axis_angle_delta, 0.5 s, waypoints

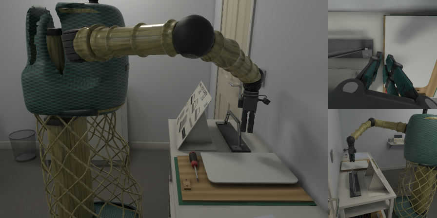R 770 -122 145, 0 0 -100, -16 -99 0, 15. Base. Camera 514 -1235 568, -10 95 -30, 99 11 1

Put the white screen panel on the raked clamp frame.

position: 2.7 -19.2 -4.0; rotation: 0.84 -0.02 0.54 29.3
base: 0.0 0.0 0.0
